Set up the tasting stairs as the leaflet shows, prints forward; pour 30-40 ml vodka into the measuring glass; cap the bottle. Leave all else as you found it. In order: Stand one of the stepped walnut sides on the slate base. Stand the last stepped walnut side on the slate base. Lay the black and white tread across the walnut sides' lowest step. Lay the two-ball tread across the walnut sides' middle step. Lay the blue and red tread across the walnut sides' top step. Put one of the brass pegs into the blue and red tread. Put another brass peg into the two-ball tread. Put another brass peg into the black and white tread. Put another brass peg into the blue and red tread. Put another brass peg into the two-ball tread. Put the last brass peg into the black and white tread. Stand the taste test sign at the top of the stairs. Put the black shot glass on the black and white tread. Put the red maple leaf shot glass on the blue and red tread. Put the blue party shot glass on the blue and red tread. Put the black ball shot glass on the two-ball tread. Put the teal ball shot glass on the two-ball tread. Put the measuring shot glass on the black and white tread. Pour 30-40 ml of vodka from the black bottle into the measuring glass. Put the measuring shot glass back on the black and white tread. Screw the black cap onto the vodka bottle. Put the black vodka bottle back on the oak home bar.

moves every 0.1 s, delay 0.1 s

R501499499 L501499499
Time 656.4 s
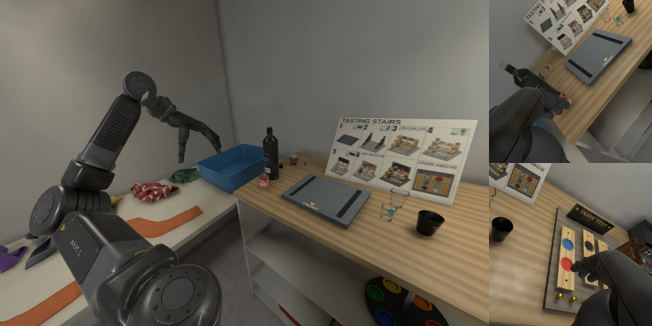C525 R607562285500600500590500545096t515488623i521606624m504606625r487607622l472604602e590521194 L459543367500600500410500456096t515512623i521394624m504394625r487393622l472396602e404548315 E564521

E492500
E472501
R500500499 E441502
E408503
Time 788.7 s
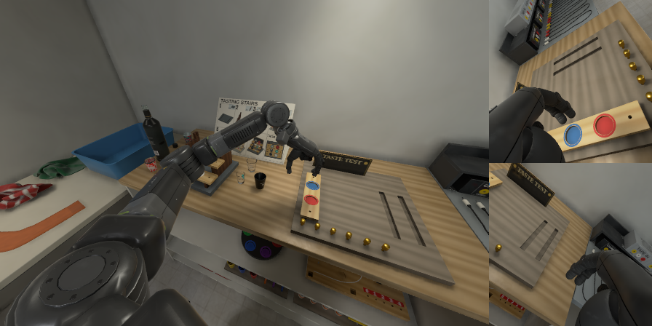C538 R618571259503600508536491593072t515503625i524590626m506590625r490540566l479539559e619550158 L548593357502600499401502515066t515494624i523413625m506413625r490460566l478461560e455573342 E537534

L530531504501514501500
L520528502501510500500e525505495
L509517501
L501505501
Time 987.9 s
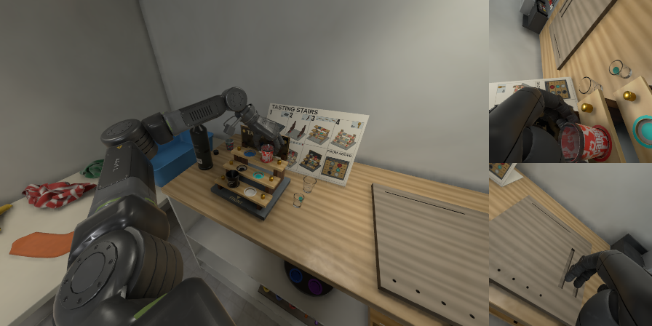C537 R621571241504600508550491586062t514509624i524585626m506585625r490540566l479539560e608550141 L518583381511594533406500533048t514487624i524423625m506423626r490457556l478459551e425551340 E546534

Lr500501507
Lm501499500
Lr500500504l500500502
Lr500500502
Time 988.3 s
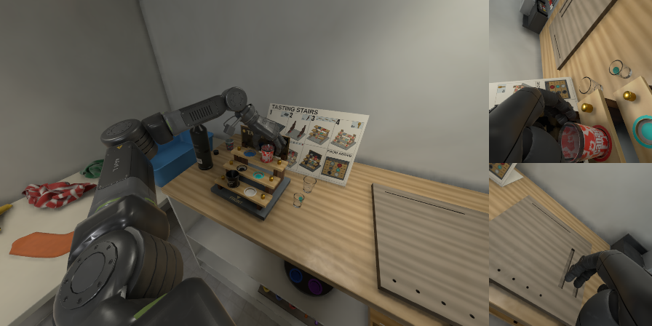C537 R621571241504600508550491586062t514509624i524585626m506585625r490540566l479539560e608550141 L518583381511594533406500533062t515492624i524415625m506415626r490459563l479461556e425551340 E546534

Lr500500502l500500502
L500498500
L500495500l501500502
L500490500
L500481499
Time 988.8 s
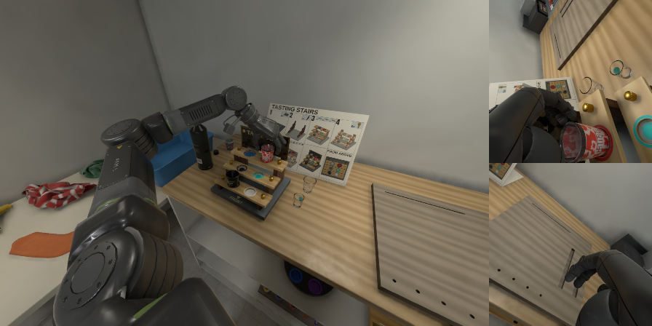C537 R621571241504600508550491586062t514509624i524585626m506585625r490540566l479539560e608550141 L518582381511594533406500533062t515492624i524415625m507415626r490459566l479461559e425550340 E546534

L500470500500499500500l500500501
L499457502499495500500
L497450506497491500500
L494456512495483499500
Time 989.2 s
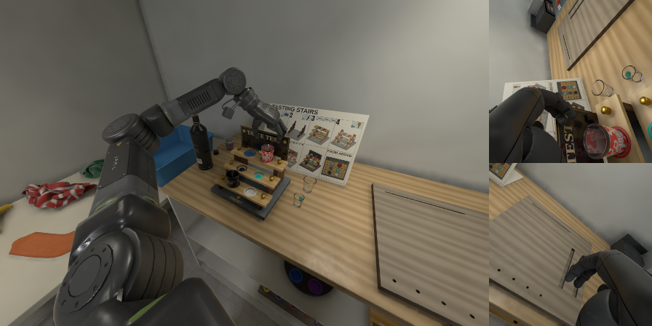C537 R621571241504600508550491586062t514509624i524585626m506585625r490540566l479539560e608550141 L518568382510594532404500529062t515492624i524415625m507415626r490459566l479461560e427548340 E546534

L491470517493475499500e505487500
L490483520492471499500e501489498
L490492520491471499500
L489497520492471499500
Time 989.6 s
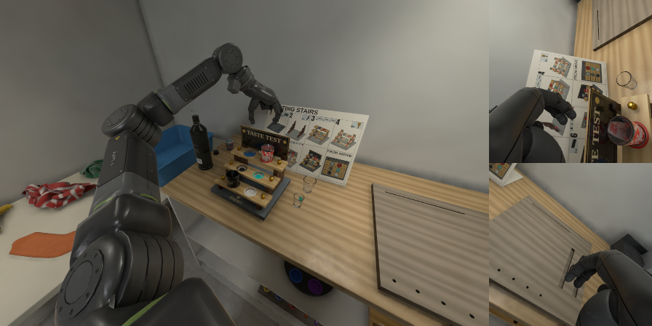C537 R621571241504600508550491586062t514509624i524585626m506585625r490540566l479539560e608550142 L513557389502597524400503494062t515492624i524415625m507415626r490459566l479461560e429542341 E546534

L489498520492471498500
L489499521493471497500
L489499521493471497500
L488499520493471496500
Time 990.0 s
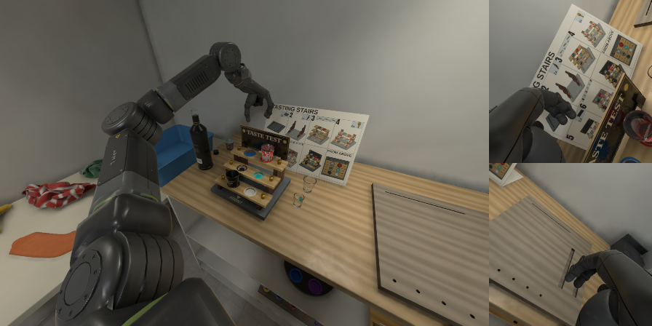C537 R621571241504600508550491586062t514509624i524585626m506585625r490540566l479539560e608550141 L509557397497599512412503454062t515492624i524415625m507415626r490459566l479461560e430541341 E546534

L488499520494471495500
L488499520494471494500e500496499
L488499520495471494500
L487499519496471493500
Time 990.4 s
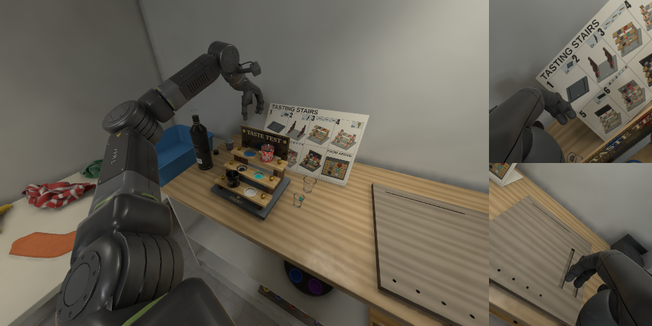C537 R621571241504600508550491586062t514509624i524585626m506585625r490540566l479539560e608550141 L504557405502600502439503421062t515492624i524415625m507415626r490459566l479461560e431540341 E546534

L487500519496471493500
L487500519497471493500
L488499518498471493500
L488499518499471492500
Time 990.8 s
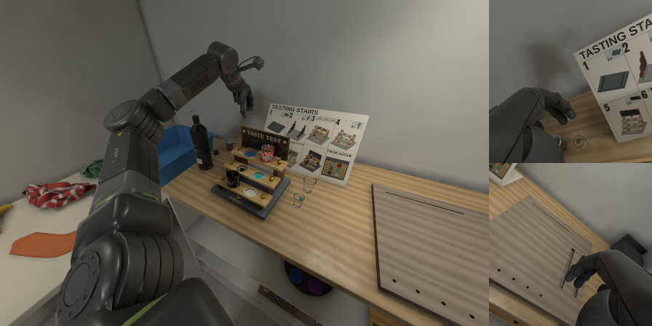C537 R622571241504600508550491586062t514509624i524585626m506585625r490540566l479539560e608550141 L498557413512599500477503403062t515492624i524415625m507415626r490459566l479461560e432540341 E546534

L488499518500471492500e503496500
L488500518501471492500
L488499518502471492500
L488500517502471492500
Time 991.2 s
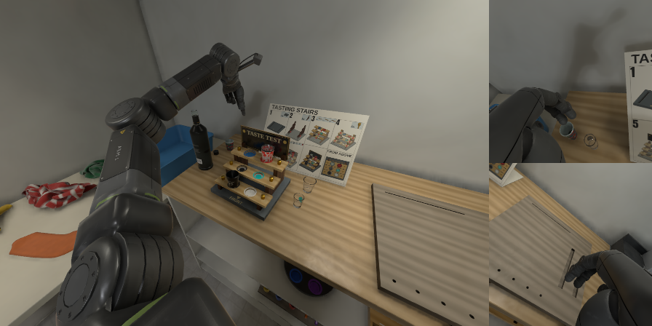C537 R622571241504600508550491586062t514509624i524585626m506585625r490540566l479539560e608550141 L494557421523597508519503402062t515492624i524415625m507415626r490459566l479461560e433539341 E546534

L488500517503471492500
L487504519503471492500
L486509521503472493500
L484520526503474493500e515501505
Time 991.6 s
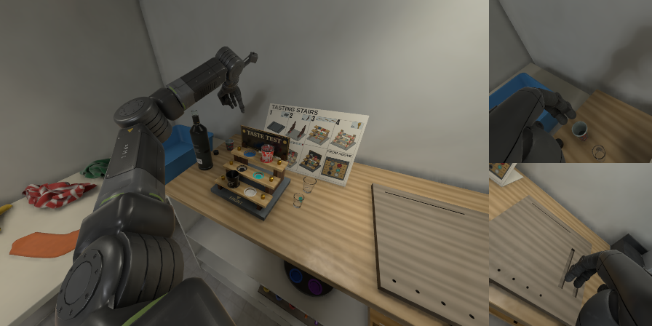C537 R622571241504600508550491586062t514509624i524585626m506585625r490540566l479539560e608550141 L488558430528593522558502418062t515492624i524415625m507415626r490459566l479461560e437539343 E546534

L482531529503478494500
L482540528502486496500
L484546526501494499500
L485548525
